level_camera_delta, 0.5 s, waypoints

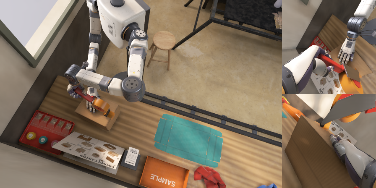R -257 1306 447, 7 89 -45, 12 -46 -88, 29, tips 51 105 74, 26 144 96, 5 154 102, -18 147 95, -40 123 85. L -297 1042 422, 38 86 -34, 82 -48 -31, 17, tips 15 -28 124, 21 -59 125, 2 -61 125, -12 -50 120, -27 -56 109. Base. Camera 2241, 6 92 38, 100 -6 0

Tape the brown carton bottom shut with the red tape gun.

R528480554511513501499t504499500i500500500m500499501r500500500l500500500 L497503499501500503485t511458480i498521490m503516491r500500500l500500500 B500500500
